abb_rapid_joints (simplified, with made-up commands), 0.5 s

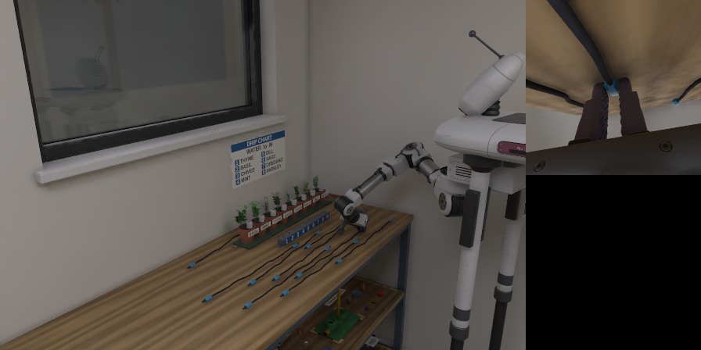R joints 38 104 -116 117 73 -102 -23, 683 -56 876, 14 -70 -70, 98 20 0, 13. Torso joints 654. Base. Camera -434 1386 1660, 75 -60 -28, -63 -77 -3
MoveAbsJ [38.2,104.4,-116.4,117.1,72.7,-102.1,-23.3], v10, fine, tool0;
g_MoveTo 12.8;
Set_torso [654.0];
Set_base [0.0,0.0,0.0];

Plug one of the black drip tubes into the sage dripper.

MoveAbsJ [39.9,106.9,-113.0,118.4,74.8,-103.0,-24.9], v50, fine, tool0;
g_MoveTo 0.0;
Set_base [0.2,0.1,0.0];
